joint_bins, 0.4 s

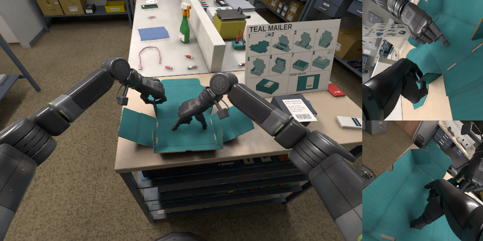R joints 59 21 -58 75 83 -75 -52, 499 -31 12, 1 -1 -100, -5 100 -1, 73, tips 15 -12 122, 15 108 123, 6 43 75, -10 40 66, -22 39 60. L joints 65 26 -60 66 83 -62 -61, 606 104 43, 28 3 -96, -11 99 0, 0, tips 17 -35 107, 19 -52 108, 6 -44 74, -10 -41 66, -21 -39 59. Torso joints 333. Base. Head 0 48. Camera 76 0 542, 66 0 -75, 0 -100 0

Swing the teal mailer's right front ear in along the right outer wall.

128 128 128 128 128 128 128 153 128 128 128 128 128 128 128 128 128 128 128 128 128 128 128 120 143 126 165 109 144 144 0 129 122 124 129 133 124 128 128 125 128 128 124 128 128 125 128 128 128 128 128 128
